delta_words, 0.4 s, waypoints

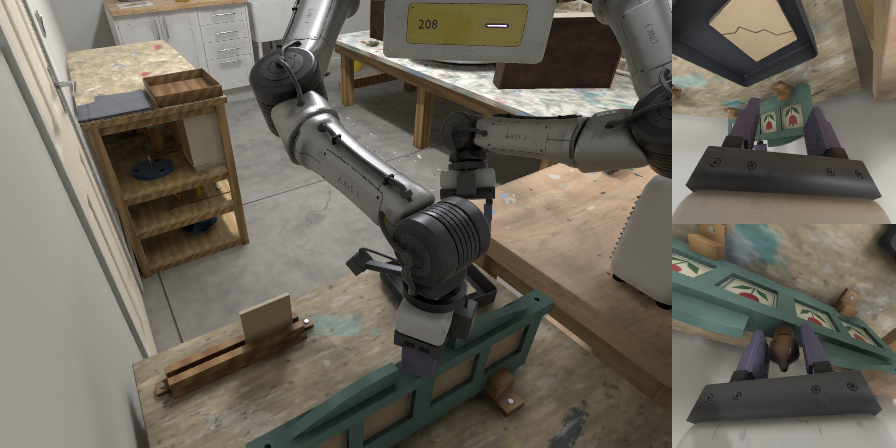R 100 439 339, 0 100 0, 46 0 89, 40. L 235 471 640, 0 82 -57, 94 -20 -29, 56. Base. Camera 1443, -1 58 81, 100 2 0

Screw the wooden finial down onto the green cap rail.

R right 0 ccw 55 L right 0
